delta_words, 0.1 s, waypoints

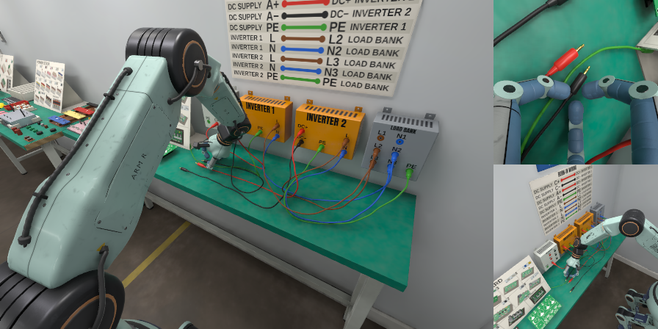R -176 507 748, -50 79 35, 16 -31 94, 16, tips 0 -16 133, 14 8 133, -14 8 132. Camera 519, -4 58 81, 100 6 0

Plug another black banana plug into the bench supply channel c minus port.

R right 1 down 9 tipaway 0 open 1t500499500i500500499m499500500
